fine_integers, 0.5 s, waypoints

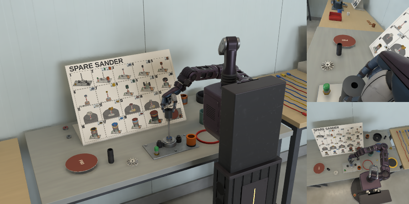R 309 151 197, -41 25 -88, 51 86 0, 19, tips 13 18 104, 12 61 105, 5 38 53, -9 36 47, -18 35 42. Base. Camera -1074 844 952, 83 -37 -42, -42 -91 -4
30865,15057,19727,-7008,-25549,-1842,1919,1320,1758,10435,1193,6084,10513,544,3790,5271,-893,3595,4723,-1843,3529,4232,0,0,0

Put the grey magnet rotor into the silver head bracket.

30876,15038,13231,-7005,-25549,-1842,477,1442,3957,9733,1556,3810,9825,544,3742,5330,-865,3573,4719,-1798,3485,4262,2,-20,0
